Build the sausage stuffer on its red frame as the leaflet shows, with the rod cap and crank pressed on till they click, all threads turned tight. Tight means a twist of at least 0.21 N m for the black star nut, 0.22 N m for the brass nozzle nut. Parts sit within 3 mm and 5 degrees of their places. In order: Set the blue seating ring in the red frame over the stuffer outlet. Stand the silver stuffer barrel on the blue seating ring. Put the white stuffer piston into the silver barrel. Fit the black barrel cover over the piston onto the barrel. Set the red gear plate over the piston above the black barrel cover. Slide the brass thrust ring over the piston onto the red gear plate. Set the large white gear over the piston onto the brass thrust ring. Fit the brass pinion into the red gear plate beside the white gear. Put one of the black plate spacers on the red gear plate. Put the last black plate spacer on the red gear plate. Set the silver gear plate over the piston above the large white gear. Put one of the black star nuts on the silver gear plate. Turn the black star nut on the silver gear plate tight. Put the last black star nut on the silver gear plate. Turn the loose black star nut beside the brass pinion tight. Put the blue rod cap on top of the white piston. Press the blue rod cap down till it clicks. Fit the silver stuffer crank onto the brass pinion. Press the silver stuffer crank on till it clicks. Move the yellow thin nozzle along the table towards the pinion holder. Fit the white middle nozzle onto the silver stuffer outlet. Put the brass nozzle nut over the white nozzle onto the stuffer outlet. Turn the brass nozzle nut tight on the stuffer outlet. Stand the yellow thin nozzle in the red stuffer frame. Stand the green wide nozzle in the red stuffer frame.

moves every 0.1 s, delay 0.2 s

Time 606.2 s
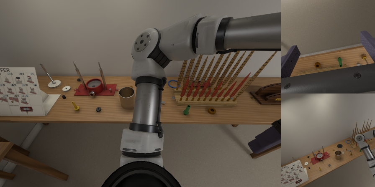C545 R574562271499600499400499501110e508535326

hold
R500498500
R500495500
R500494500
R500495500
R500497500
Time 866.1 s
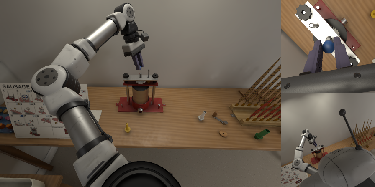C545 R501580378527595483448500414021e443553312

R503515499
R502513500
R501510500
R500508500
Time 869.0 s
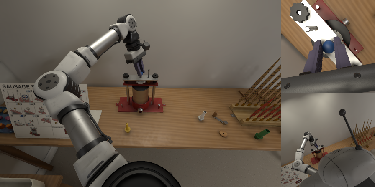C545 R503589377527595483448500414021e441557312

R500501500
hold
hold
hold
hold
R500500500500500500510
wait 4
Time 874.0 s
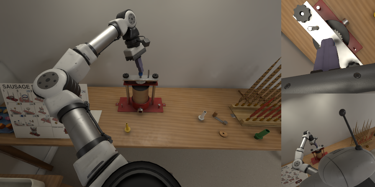C545 R503585377527595484448500414000e442556312

hold
hold
hold
hold
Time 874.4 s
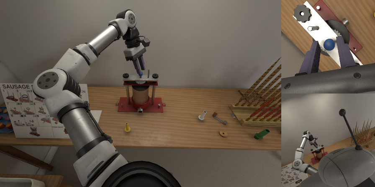C545 R503585377527595484448500414031e442556312

hold
R500505500
R500510500
R500511500
R500509500
R500506500
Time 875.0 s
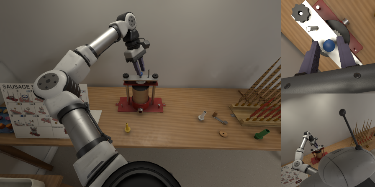C545 R503588377527595484448500414031e441557312

hold
R500500500
R500499500500500500469
hold
R500500500
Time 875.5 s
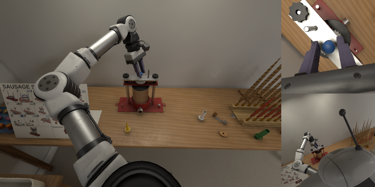C545 R503590377527595484448500414031e441558312

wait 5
R500499500
R500498500
R500497500
R500496500
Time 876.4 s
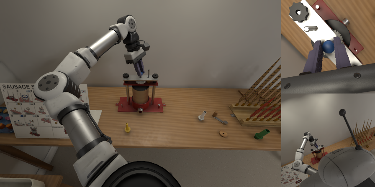C545 R503590377527595484448500414021e441558312

hold
hold
hold
R500501500
R500503500500500500513
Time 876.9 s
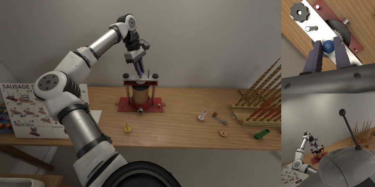C545 R503589377527595484448500414021e441557312

hold
hold
hold
hold
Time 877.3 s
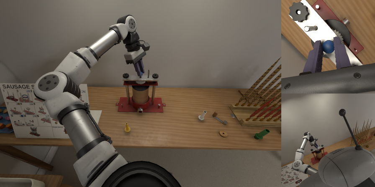C545 R503590377527595484448500414028e441558312

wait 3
R500494500
R501487499
R504477498e506484500
R510472497500500501506
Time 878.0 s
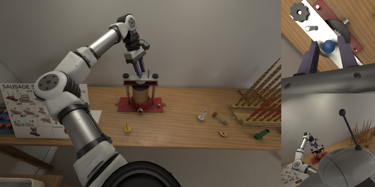C545 R503587377527595484448500414034e441557312

R522480494501500502500
R534494490501500502500
R543509488502500502500
R546517487502500503500
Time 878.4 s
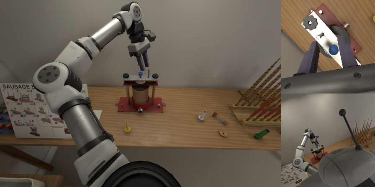C545 R509579375525596484448500414034e444551313

R548521486502500503500
R548522486502500503500
R548522487502500502500
R548521487502500502500
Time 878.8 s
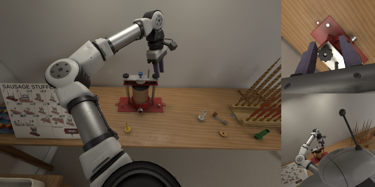C545 R531588369520597487448500414040e451551318

R547521486502500503500
R547521486502500503500
R548522486501500502500
R548522487502500502500
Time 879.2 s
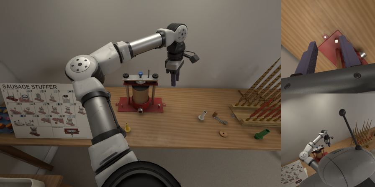C545 R551597363516598490448500414040e462551325

R548521487502500503500
R547521486502500503500
R548521486502500502500
R547521486502500502500
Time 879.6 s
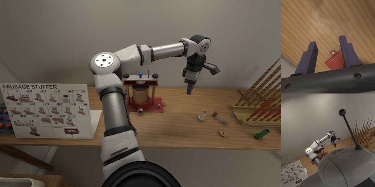C545 R571606357512599492448500414040e478552331

R548521486502500503500
R548522486502500503500
R548522486502500503500
R547521487502500502500
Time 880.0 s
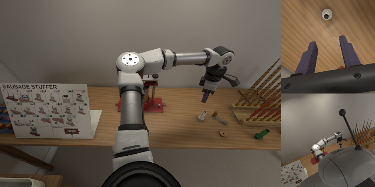C545 R591615351508600495448500414040e497554335

R547521487502500502500
R547522486502500503500
R546524486502500503500
R544525487502500502500
